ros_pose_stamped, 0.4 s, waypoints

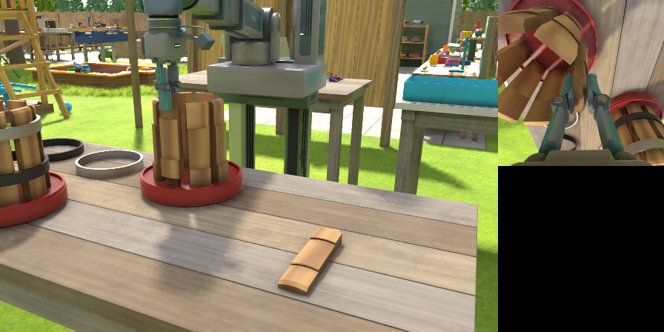R 760 135 209, 0 0 -100, 100 -1 0, 13. Base. Camera 1505 651 372, -86 -39 -32, -42 91 0
pose: {position: {x: 0.7595, y: 0.1347, z: 0.2093}, orientation: {x: -0.712, y: -0.702, z: 0.000, w: 0.002}}
gripper: {position: 0.0130}
base: {forward: 0.0000, left: 0.0000, turn_left: 0.000}

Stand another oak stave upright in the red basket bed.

pose: {position: {x: 0.7589, y: 0.1345, z: 0.2008}, orientation: {x: -0.712, y: -0.702, z: 0.000, w: 0.002}}
gripper: {position: 0.0003}
base: {forward: 0.0000, left: 0.0002, turn_left: 0.000}
